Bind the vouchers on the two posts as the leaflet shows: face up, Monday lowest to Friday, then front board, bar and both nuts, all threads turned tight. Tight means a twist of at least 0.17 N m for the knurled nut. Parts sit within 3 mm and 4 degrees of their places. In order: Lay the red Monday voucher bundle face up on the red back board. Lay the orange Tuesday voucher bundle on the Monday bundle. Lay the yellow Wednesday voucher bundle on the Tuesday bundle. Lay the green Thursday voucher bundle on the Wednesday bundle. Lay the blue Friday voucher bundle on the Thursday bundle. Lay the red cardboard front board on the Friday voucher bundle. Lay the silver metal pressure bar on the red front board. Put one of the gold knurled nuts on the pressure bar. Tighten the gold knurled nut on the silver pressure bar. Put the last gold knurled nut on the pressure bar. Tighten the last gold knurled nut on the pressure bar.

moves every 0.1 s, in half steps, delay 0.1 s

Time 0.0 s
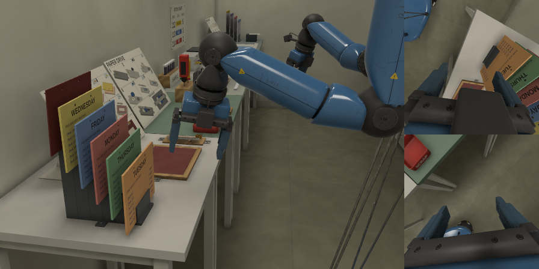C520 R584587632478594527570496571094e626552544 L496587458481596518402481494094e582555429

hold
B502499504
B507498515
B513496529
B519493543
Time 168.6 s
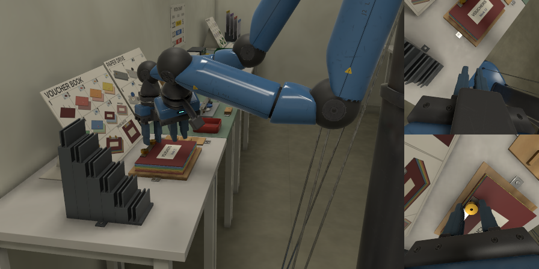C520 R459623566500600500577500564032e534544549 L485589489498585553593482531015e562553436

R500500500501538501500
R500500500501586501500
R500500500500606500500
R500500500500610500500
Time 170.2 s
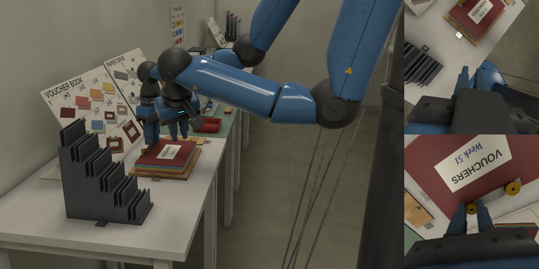C520 R459623566500600500442500419024e534544549 L485589489498585553593482531015e562553436

R501500499501610501500
R501500499501612501500
R500500500500612500500
R500500500500610500500
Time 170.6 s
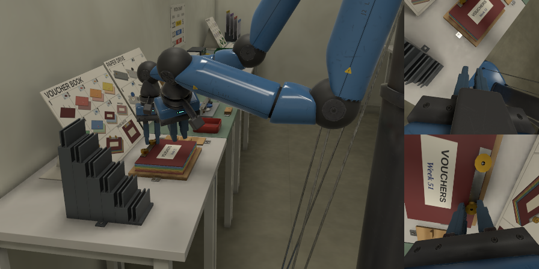C520 R459623566500600501401500489024e535544548 L485589489498585553593482531015e562553436

R500500500500610500500
R500500500500610500500
R500500500501610501500
R500500500501610501500
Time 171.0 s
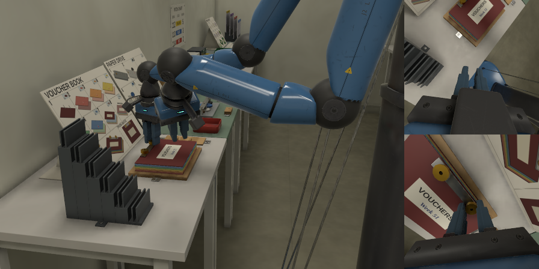C520 R459623566501600500425500567024e534544549 L485589489498585553593482531015e562553436

R500500500501610501500
R500500500501604501510
R500500500501568501508
R500500500500530500500
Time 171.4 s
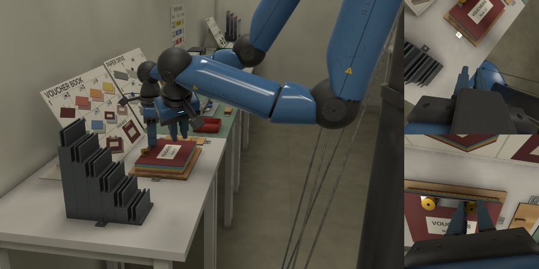C520 R459623566500600500493500600024e534544549 L485589489498585553593482531015e562553436

hold
hold
hold
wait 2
R500500500500454500500
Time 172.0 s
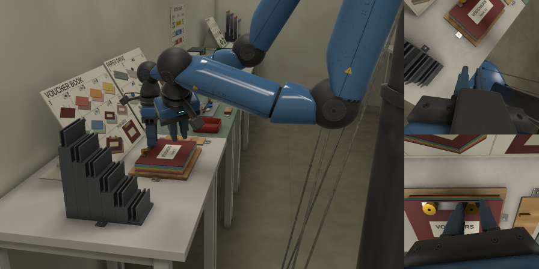C520 R459623566500600500500500600032e534544549 L485589489498585553593482531015e562553436

R500500500500408500500
R500498500500392500500
R500498500500390500500
R501500499500390500500
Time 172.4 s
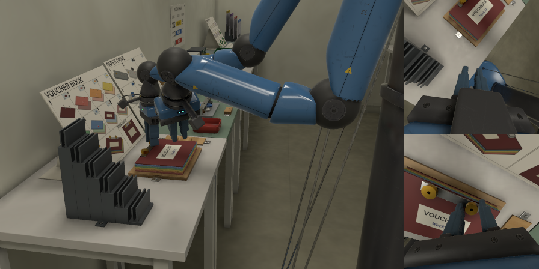C520 R459623566500600500448500586032e534544549 L485589489498585553593482531015e562553436

R501500499500390500500
R500500500500390500500
R500500500499390499500
R500500500499390499500
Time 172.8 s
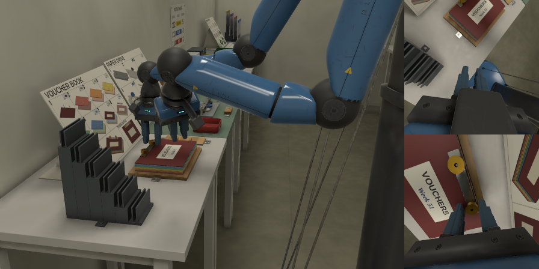C520 R459623566500600501402500519032e535545548 L485589489498585553593482531015e562553436

R500498500500390500500
R501498501500390500500
R501500501500390500500
R500500500500390500500
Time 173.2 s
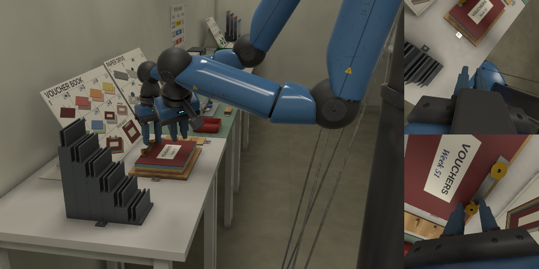C520 R459623566500600500420500440032e535544549 L485589489498585553593482531015e562553436

R500500500500390500500
R500500500500390500500
R500500500500388500500
R501498499501390499500
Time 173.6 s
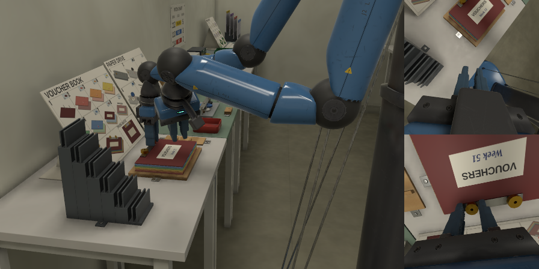C520 R459623566500600500491500400032e535544549 L485589489498585553593482531015e562553436

R501498499501390499500
R500500500500390500500
R500500500500390500500
R500498500500390500500
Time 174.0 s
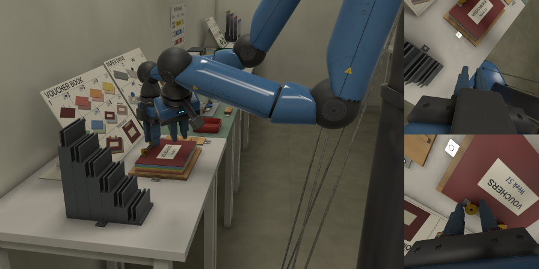C520 R459623566500600500568500427032e535544549 L485589489498585553593482531015e562553436

R500500500500390500500
R500500500500390500500
R500498500500390500500
R500498500500390500500
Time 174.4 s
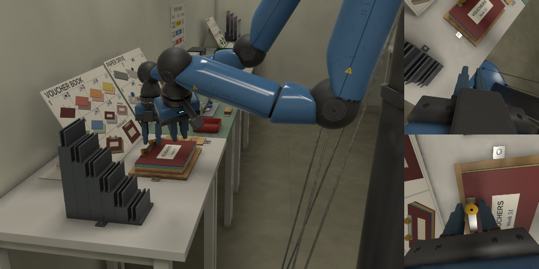C520 R459623566500600500600500502032e535545549 L485589489498585553593482531015e562553436

R500500500500396500484
R500500500500432500500
R500500500500478500500
R500500500500536500500
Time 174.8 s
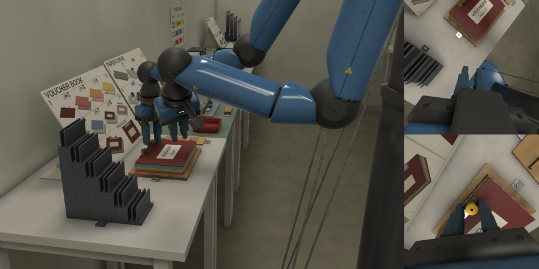C520 R459623566500600500575500566026e534544549 L485589489498585553593482531015e562553436

R500500500500586500500
R500500500500608500500
R500500500500610500500
R500500500500610500500
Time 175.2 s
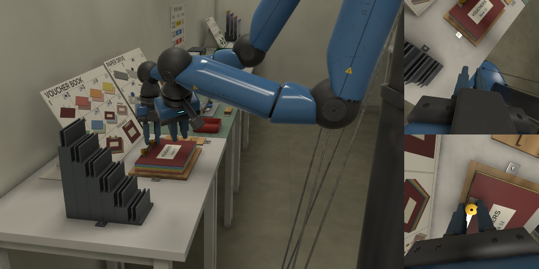C520 R459623566500600500598500521024e534544549 L485589489498585553593482531015e562553436

R500500500500610500500
R500500500500610500500
R500500500500610500500
R500500500500612500500
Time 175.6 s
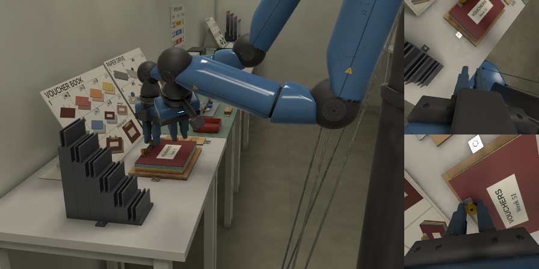C520 R459623566500600500581500442024e534544549 L485589489498585553593482531015e562553436

R500500500500610500500
R500500500500610500500
R500500500500610500500
R500500500500612500500
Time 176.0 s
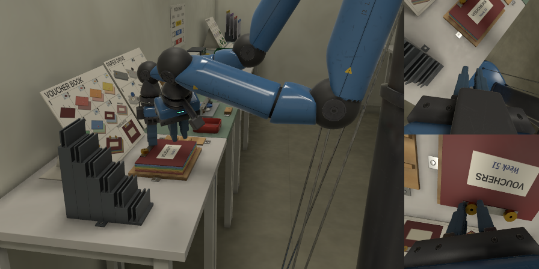C520 R459623566500600500511500401024e534544549 L485589489498585553593482531015e562553436

R500500500500612500500
R500500500500610500500
R500500500500610500500
R500500500500612500500
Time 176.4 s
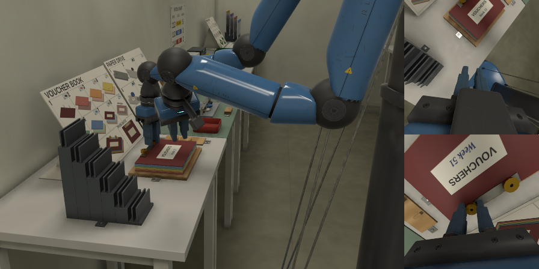C520 R459623566500600500434500425024e534544549 L485589489498585553593482531015e562553436

R500500500500612500500
R500500500500612500500
R500500500500612500500
R500500500500610500500
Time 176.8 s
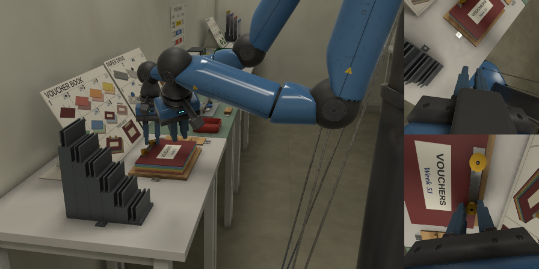C520 R459623566500600500400500499025e534544549 L485589489498585553593482531015e562553436

R501500501501610499500
R501500501501612499490
R500500500501612501500
R500500500501612501500
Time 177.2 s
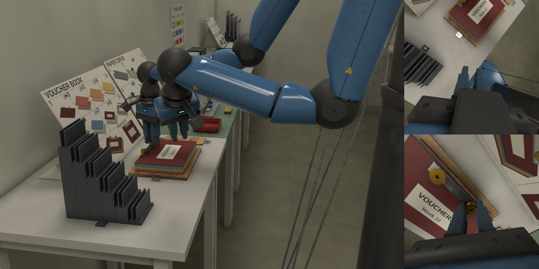C520 R459623566500600500432500574023e534544549 L485589488498585553593482531015e562553436

R500500500500606500510
R500500500500570500509
R500500500500532500500
hold
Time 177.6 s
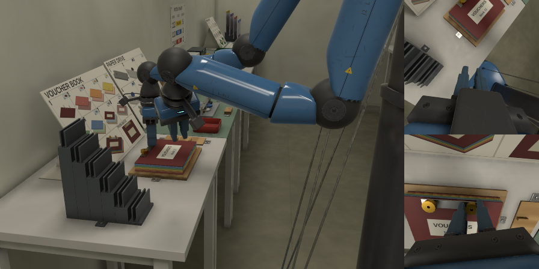C520 R459623566500600500496500600023e534544549 L485589489498585553593482531015e562553436

hold
hold
hold
hold
R501500499500458500500
